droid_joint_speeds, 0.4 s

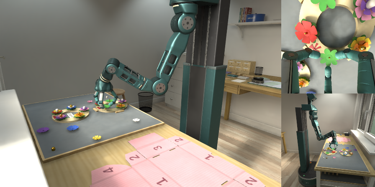R joints 24 15 108 -28 -93 -142, 434 -217 38, 0 0 -100, -32 95 0, 45, tips 0 -31 137, 26 15 137, -27 16 136. Torso joints 639. Base. Camera 892 741 416, -57 -77 -28, -81 59 0

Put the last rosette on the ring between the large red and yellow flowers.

[0.00, -0.03, -0.06, 0.00, 0.08, 0.04, 0.80, 0.000, 0.000, 0.000, 0.000, 0.000, 0.000, 0.000, 0.000, 0.000, 0.000, 0.000, 0.000, 0.000]
